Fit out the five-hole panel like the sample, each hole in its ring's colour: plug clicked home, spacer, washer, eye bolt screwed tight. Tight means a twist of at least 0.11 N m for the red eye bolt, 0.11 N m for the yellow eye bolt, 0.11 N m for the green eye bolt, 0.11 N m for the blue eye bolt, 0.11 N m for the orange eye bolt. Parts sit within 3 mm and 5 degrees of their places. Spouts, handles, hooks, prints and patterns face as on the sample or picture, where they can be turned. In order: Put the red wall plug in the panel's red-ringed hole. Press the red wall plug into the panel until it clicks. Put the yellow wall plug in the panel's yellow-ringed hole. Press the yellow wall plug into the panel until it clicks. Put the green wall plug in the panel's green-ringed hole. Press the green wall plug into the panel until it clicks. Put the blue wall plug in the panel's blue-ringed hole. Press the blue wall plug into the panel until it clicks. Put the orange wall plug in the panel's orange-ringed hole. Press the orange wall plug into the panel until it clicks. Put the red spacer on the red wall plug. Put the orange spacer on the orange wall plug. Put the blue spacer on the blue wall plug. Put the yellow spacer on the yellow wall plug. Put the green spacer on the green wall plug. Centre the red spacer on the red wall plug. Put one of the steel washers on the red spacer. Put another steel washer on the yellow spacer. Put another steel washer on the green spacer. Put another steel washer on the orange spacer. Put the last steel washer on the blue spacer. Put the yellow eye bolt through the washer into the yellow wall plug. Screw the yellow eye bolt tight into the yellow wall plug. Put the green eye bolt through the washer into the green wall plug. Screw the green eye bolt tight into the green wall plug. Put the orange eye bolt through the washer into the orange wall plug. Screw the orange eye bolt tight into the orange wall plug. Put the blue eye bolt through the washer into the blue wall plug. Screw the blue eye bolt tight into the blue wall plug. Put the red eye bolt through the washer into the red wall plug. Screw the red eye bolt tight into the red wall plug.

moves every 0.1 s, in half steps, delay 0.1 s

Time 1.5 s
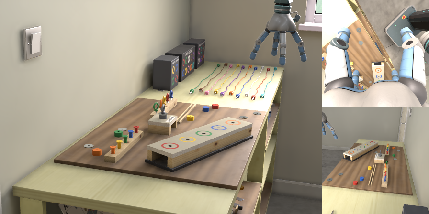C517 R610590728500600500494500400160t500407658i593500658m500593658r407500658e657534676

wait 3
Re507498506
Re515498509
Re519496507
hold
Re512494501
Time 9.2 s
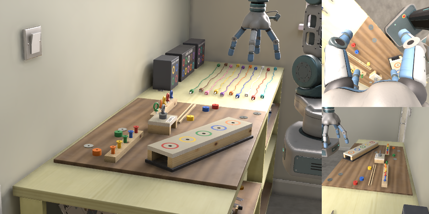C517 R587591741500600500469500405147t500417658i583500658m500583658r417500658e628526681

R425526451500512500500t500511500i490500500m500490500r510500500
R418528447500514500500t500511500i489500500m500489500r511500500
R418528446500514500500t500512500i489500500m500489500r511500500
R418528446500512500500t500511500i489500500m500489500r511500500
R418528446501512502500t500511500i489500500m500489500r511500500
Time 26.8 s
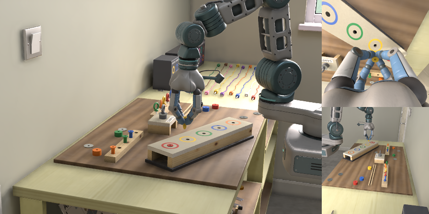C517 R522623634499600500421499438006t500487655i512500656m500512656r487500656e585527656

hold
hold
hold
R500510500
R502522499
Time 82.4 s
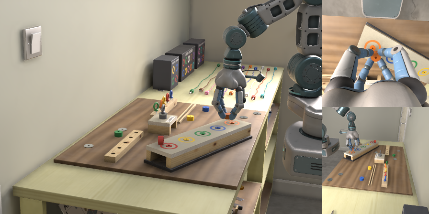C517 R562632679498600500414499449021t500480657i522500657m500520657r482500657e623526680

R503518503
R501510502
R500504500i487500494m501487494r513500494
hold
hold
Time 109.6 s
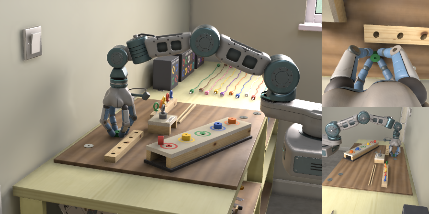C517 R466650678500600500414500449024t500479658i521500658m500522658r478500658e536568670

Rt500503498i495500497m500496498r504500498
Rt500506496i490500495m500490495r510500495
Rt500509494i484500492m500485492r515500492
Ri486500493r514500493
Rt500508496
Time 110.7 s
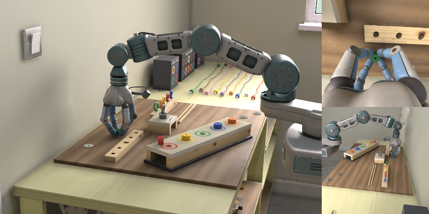C517 R468647677500600500414500449021t500481657i519500657m500520657r479500657e538565670

R556458478
R576464469
R588472466e576434502
R593478464e576444502
R595480463
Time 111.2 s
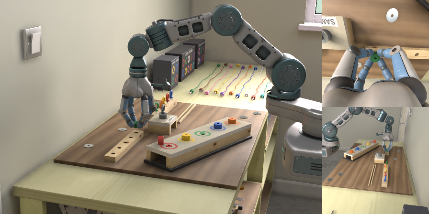C517 R488638669499600500414500449021t500481657i519500657m500520657r479500657e556548670

R594482461
R594482461
R592482462
R592482462
R594484461
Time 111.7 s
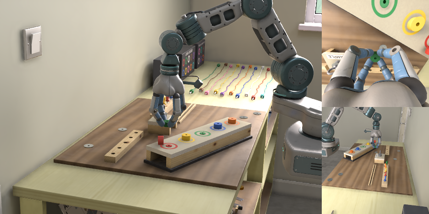C517 R513633658499600500414500449021t500481657i519500657m500520657r479500657e577535669

R594488461
R591492463
R576502469
R557512476
R534520487
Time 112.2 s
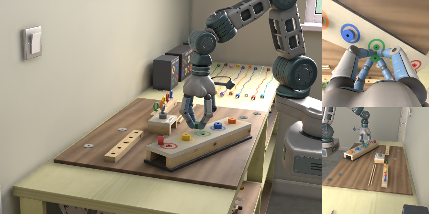C517 R535632650500600500414500449021t500481657i519500657m500520657r479500657e593529669

R515522493
R505516497
R499508498
hold
hold
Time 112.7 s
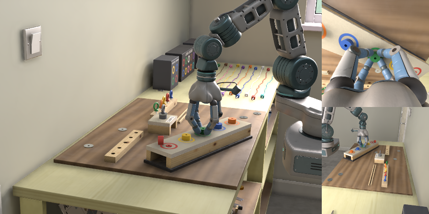C517 R537635649500600500414500449021t500480657i519500657m500520657r480500657e593530669

hold
R497504499
hold
R497504499t500506498i490500495m500489495r510500496
Rt500502500i497500499m500496499r503500499
Rt500499500i501500500m500501500r499500500
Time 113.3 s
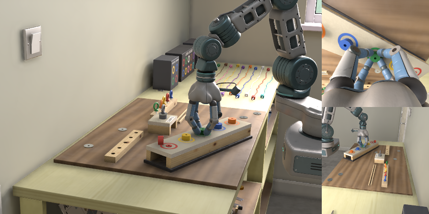C517 R536636648500600500414500449021t500480657i519500657m500520657r479500657e592530669

Rt500497500i503500500m500503500r497500500
Rt500495500i505500500m500505500r495500500
Rt500490500i511500500m500510500r490500500
Rt500489500i512500500m500511500r489500500
Rt500489500i512500500m500511500r489500500
Rt500493500i508500500m500508500r492500500
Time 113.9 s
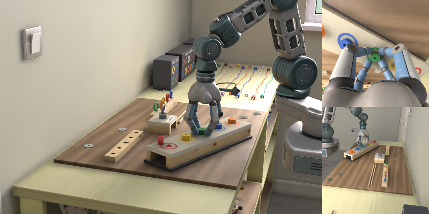C517 R536636648500600500414500449041t500470657i530500657m500530657r470500657e592530669

Rm500504500r496500500
Rt500504500i494500499m500494499r506500499
Rt500509498i487500497m500487497r513500497
Rt500511497i483500495m500484495r516500495
Ri488500496m500488496r512500496
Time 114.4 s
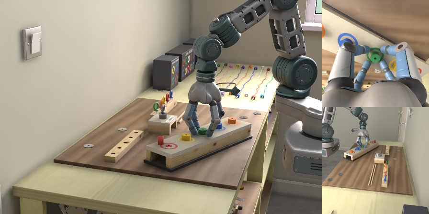C517 R536636648500600500414500449037t500471656i527500656m500527655r473500655e592530669

Rt500505498i492500497m500492497r508500497
Rt500494503i510500504m500511504r490500504
Ri513500505m500513505r488500505
Ri514500505m500515505r487500505
R500498500i506500502m500505502r495500502
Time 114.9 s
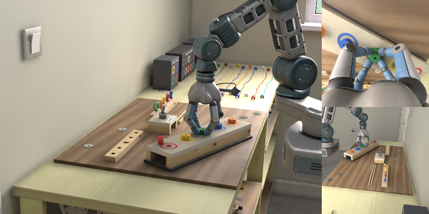C517 R536636648500600500414500449038t500471657i528500657m500529657r471500657e592530669

R500496500
R500494500
R500492500i499500500m500499500r501500500
R500494500i498500500m500499500
hold
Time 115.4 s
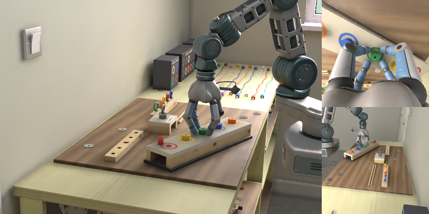C517 R536635648500600500414500449043t500470657i532500658m500532658r468500658e593530669

hold
R500492500
R497484499
R494472496
R487466491500498500500t500505500i494500500m500494500r506500500
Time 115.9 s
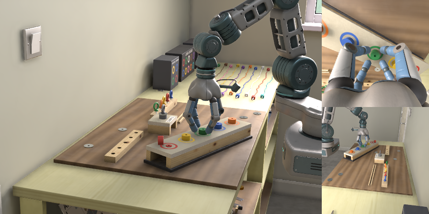C517 R536632648500600500414500449043t500470657i530500658m500531658r469500658e594529669

R467472476500494500500
R442482461500492500500t500505500i494500500m500494500r506500500
R423490448502490499500t500505500i494500500m500494500r506500500
R416494442500488500500t500505500i494500500m500494500r506500500e427528461
R412496439501486502500t500505500i494500500m500494500r506500500
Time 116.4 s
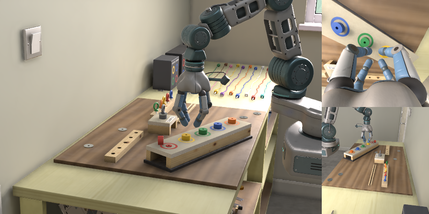C517 R520626637501600500418501442027t500477657i522500658m500523658r477500658e581533662

R412498439501486502500t500505500i494500500m500494500r506500500
R412498439500486500500t500505500i494500500m500494500r506500500
R421498444498488501500t500505500i494500500m500494500r506500500
R442498461499492503500t500505500i494500500m500494500r506500500
R461498474499494503500t500505500i494500500m500494500r506500500
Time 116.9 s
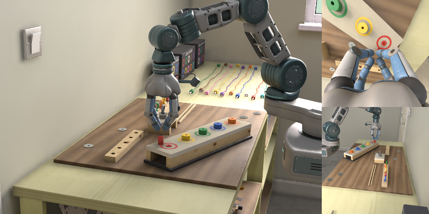C517 R500625624501600500425501434013t500484657i515500658m500515658r485500658e562541650

R481498487t500505500i494500499m500494499r506500499
Rt500505500i493500499m500494499r506500499
R501498502501500502500t500506500m500493499r506500499
Rt500506499r506500499
Rt500505498i493500497m500493497r506500497
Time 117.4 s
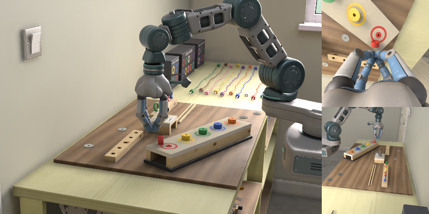C517 R496625621500600500426500432004t500489659i511500660m500511660r489500660e560542649

R500502500t500507496i490500495m500490495r509500495
R500512500r510500495
R500522500
R501528502t500506497r509500496
R503528501m500491495
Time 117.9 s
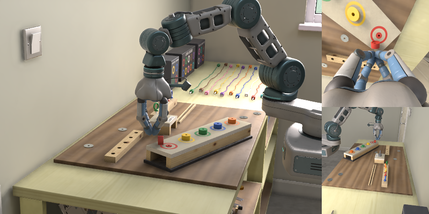C517 R496629621500600500426500432003t500489659i510500659m500511659r490500659e559543649

R509520500
R515508500m500492496
R516500501r508500496
R513498500t500509496i486500493m500487493r513500493
R511500499t500512494i481500490m500482490r518500490
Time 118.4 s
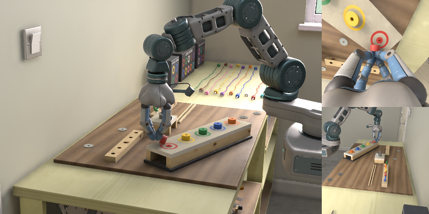C517 R499632622500600500426500432003t500489659i510500659m500511659r490500659e561542649

R513500499
R513500499m500482490r518500490
R511500499m500482490
R509500500
R507500501
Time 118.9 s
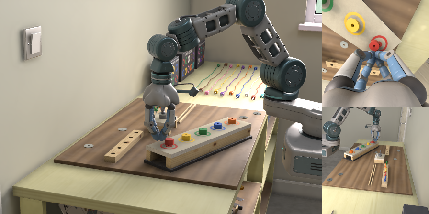C517 R502632621500600500426500432002t500490659i509500659m500510659r490500659e563541650

R504500500
hold
Rt500506497i490500495m500490496r509500496
Rt500505497i492500495m500492496r508500496
Rr508500496
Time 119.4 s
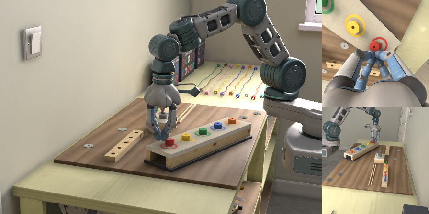C517 R503632621500600500426500432003t500489659i510500659m500511659r490500659e564541650

Rr508500496
R500496500
R500488500i492500496m500492496
R503480501500496500500t500503497i494500496m500494496r506500496
R510474502500488500500t500494499i504500498m500504498r495500498
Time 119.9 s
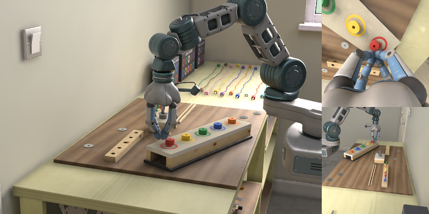C517 R503629621500600500427500431003t500489658i510500659m500511659r490500659e564540650

R519476502500480500500t500483500i517500499m500516499r483500499
R528484503500472500500t500480500i521500499m500520499r479500499
R529494502500470500500
R521496502500476500500
R512498501499486498500t500498500i503500500r497500500
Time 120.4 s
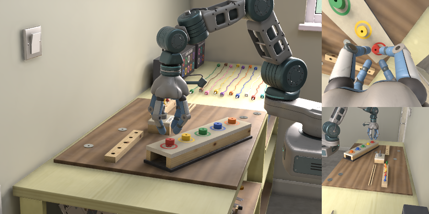C517 R509626622499600500445500417043t500468658i531500658m500530658r469500658e570537653

Rm500501500
Rt500501500
R500500500i499500500m500499500r501500500
Rt500501500
R502506499
R503516501
